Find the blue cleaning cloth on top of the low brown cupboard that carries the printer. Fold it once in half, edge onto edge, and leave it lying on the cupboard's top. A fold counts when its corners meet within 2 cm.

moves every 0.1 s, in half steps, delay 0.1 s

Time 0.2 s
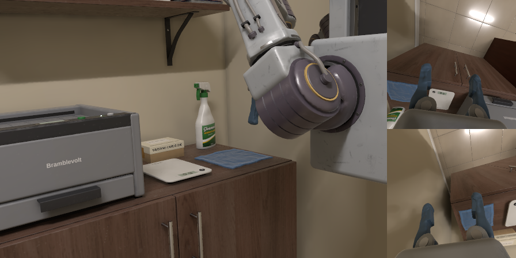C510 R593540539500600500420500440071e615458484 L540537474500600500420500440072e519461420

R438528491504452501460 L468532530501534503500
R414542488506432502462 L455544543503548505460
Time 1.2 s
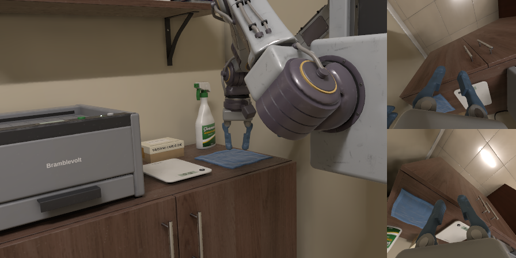C510 R559558535495600504509504400024e594469488 L523557491496600504401496510024e521471432

R420566488507406504500 L460570540505570506500
R424566489507406504500 L463572537505570506500
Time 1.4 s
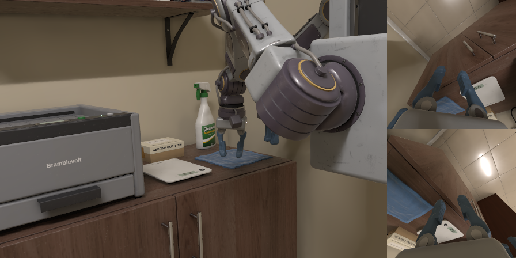C510 R552563534493600504534506406024e589473488 L519562494496600506404494529024e521475436

R436560491505416504500 L470566530505564506500
R450552493505430504500 L476556524505554506500
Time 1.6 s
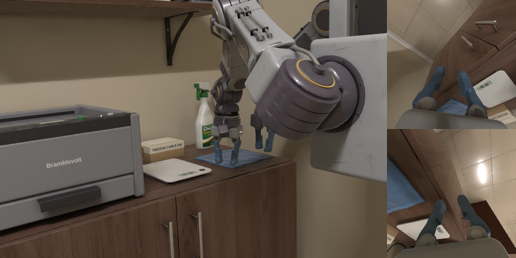C510 R546569533492600504557508418024e584478489 L516568497496600508412493546024e521479438

R468536496503452503500 L483538516503536503500
R484520499501472503500 L491522508501520503500
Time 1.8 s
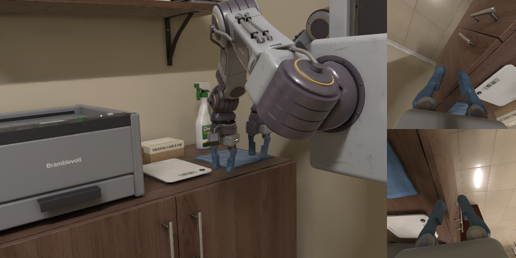C510 R542573532490599503571509430024e581482490 L514572499496599509420491559024e521482441

R494508500
hold
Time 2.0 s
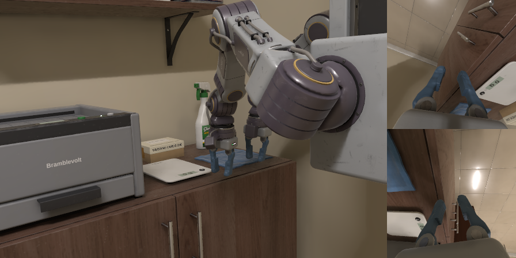C510 R541574532489599502576510436024e580485490 L513574499496599510423490563024e521484442

R500500500
hold
B501499499
B508496493
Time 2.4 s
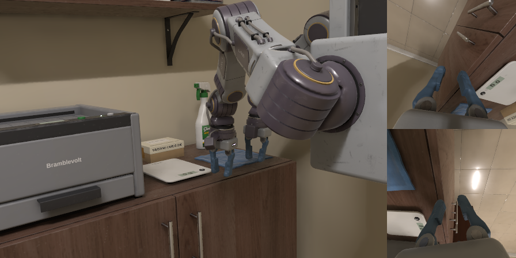C510 R541574532489599502577510436024e580485490 L513574499495599510423490563024e521484442

B521489484
B535481473
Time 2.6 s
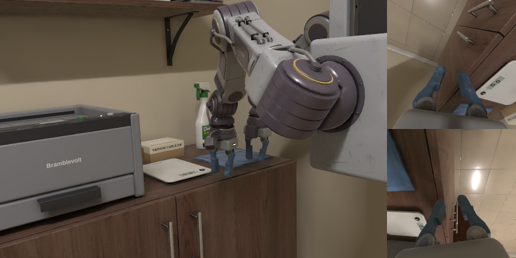C510 R541575533489599502576510436024e580485491 L514574500495599510424490564024e521484443

B546475465
B552471460
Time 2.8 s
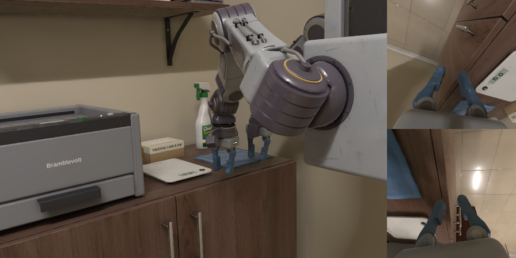C510 R544575541489599503574510433024e582485499 L516575510496599510426490566024e521484453

B553471459
B549473461
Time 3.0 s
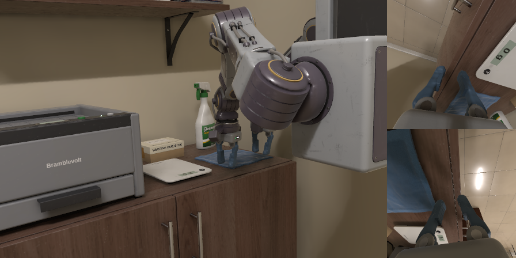C510 R550574556489599503570510429024e585485511 L520574526496599510430490571024e522484468

B541477467
B530484477
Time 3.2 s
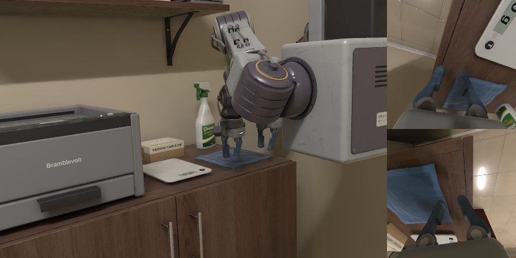C510 R557574570490599504566510425024e589485522 L525574542497599511434490574024e523484484

B515492488
hold
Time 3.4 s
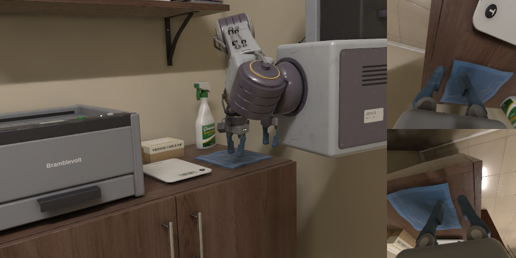C510 R562574580490599504563510423024e592485530 L529574553497599511437490577024e525484494

hold
hold
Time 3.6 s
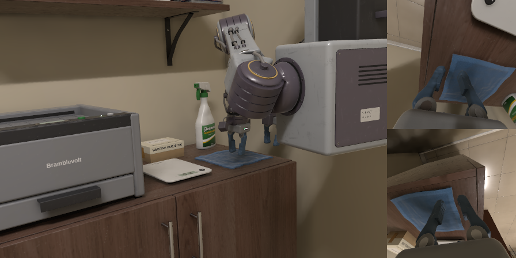C510 R563574581490599504562510422024e593485532 L530574554497599511437490577024e525484496

hold
hold
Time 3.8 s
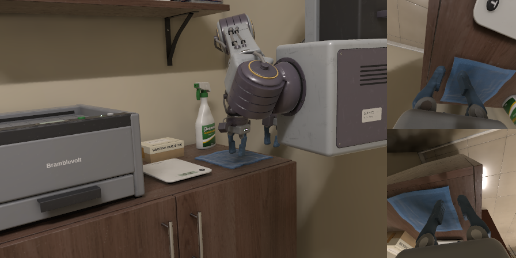C510 R562574579490599504562510423024e593485531 L529574553497599510437490577024e525484495

L500500500
hold
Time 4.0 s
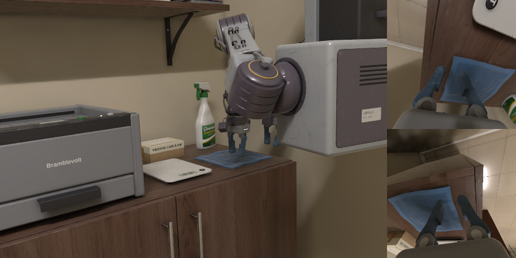C510 R562574580490599504562510423024e593485531 L529574553497599511437490577024e525484495

hold
R497514503 L497514503
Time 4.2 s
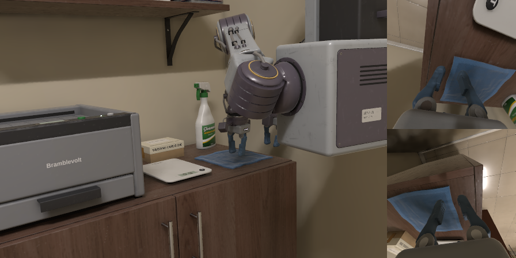C510 R563574580490599504562510423024e593485531 L529574553497599511437490577024e525484495

R494528506 L494528506
R491544508 L493544508
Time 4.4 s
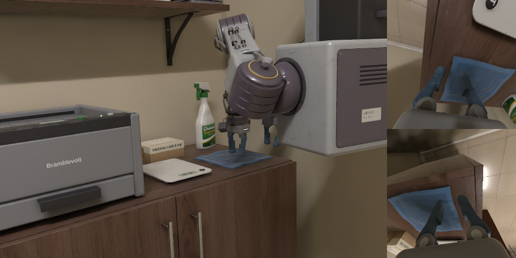C510 R562575580490599504562510423024e592485531 L529575553497599511437490577024e525484495

R491550510 L493550510e488542517
R494548506 L493550508e487540515
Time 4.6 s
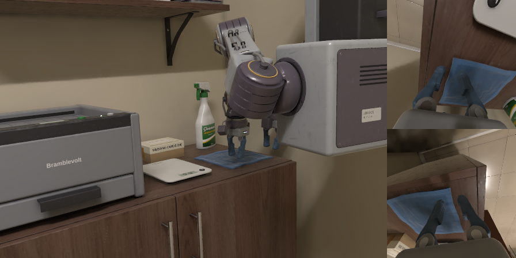C510 R562578581490599504562510423024e592488532 L529578554497599510437490577024e525487497

R496544505 L494544505
R497534503 L497534503
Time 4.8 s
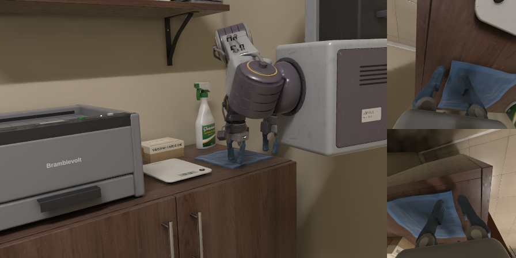C510 R561582581490599504563509423024e591491534 L528582555498599510437490577024e524490498

R499526502 L497526501
R499516502 L499516502
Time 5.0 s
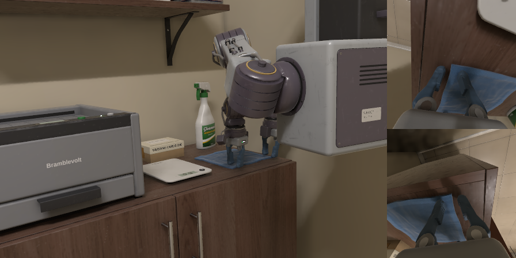C510 R561585582490599504562510423024e591494535 L528585555498599510437490577024e524493499

hold
L500504500
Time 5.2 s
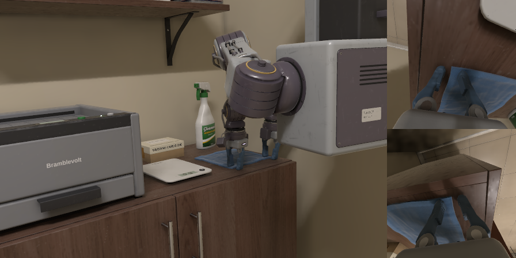C510 R561586582490599504562510423024e591495535 L528586555497599510437490577024e524494499

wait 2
R501504498502500501476 L501504498502502501476
R503504497 L503504497
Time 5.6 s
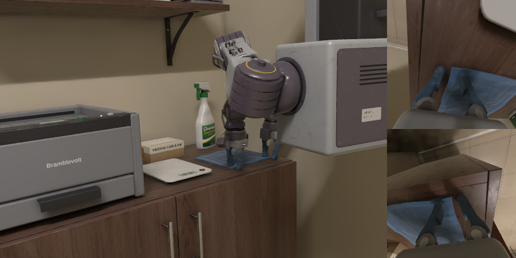C510 R561586582490599504562509422024e591495535 L528586555497599510437490577024e524494499

L504504495
R504504495 L503504497500500500500
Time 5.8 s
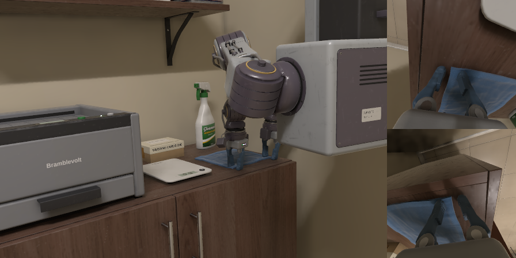C510 R561586582490599505562510423024e591494535 L528586555498599511438490578019e524494499

L504502495
hold
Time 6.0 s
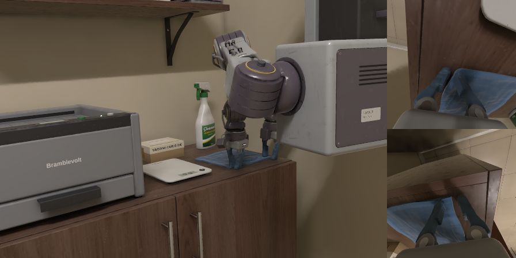C510 R561586582490599505562510423024e591494535 L528587555497599511438489578002e524494499

hold
hold
